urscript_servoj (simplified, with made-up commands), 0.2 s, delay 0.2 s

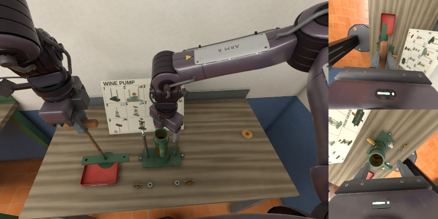R joints 107 24 -115 105 -69 11 41, 444 -78 270, -1 0 -100, -78 -63 1, 80. L joints 143 37 -124 121 -70 36 72, 405 156 431, 0 0 -100, 99 -10 0, 19. Torso joints 795. Base. Head -10 50. Camera 132 -13 781, 63 -12 -77, -18 -98 0
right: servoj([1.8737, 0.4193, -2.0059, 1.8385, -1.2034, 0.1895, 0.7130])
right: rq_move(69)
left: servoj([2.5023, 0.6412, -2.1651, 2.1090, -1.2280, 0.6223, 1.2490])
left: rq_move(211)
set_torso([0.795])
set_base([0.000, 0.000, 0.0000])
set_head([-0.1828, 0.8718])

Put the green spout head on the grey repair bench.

right: servoj([1.7658, 0.3286, -2.0436, 1.6962, -1.1406, 0.1314, 0.6728])
left: servoj([2.5075, 0.6427, -2.1620, 2.1109, -1.2313, 0.6273, 1.2497])
left: rq_move(255)
